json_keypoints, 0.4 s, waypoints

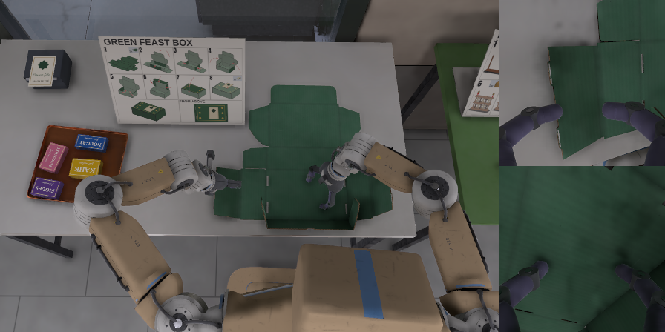R 418 -35 19, -13 24 -96, -89 -45 1, 76, tips 0 -46 146, 0 46 146. L 408 249 61, 21 -27 -94, -2 -96 27, 40, tips 0 29 130, 0 -28 131. Base. Camera 29 160 1297, 34 1 -94, 5 -100 1
{"right": {"points": [433.4, -64.5, 133.9, 460.7, -13.8, 18.2, 374.7, -56.7, 19.0], "thumb": [0.0, -46.4, 145.9], "index": [0.0, 46.3, 146.4]}, "left": {"points": [383.8, 281.2, 174.1, 407.7, 220.3, 69.2, 409.2, 277.8, 53.1], "thumb": [0.0, 28.8, 130.3], "index": [0.0, -27.6, 131.0]}, "base": [0.0, 0.0, 0.000]}

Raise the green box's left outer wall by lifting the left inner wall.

{"right": {"points": [431.8, -65.0, 123.6, 458.2, -14.9, 8.2, 375.7, -56.0, 8.2], "thumb": [0.0, -47.5, 146.8], "index": [0.0, 41.2, 147.7]}, "left": {"points": [377.6, 303.5, 121.3, 401.6, 239.5, 18.4, 403.6, 296.2, 0.7], "thumb": [0.0, 28.5, 129.9], "index": [0.0, -27.7, 131.1]}, "base": [0.1, 0.0, 0.000]}
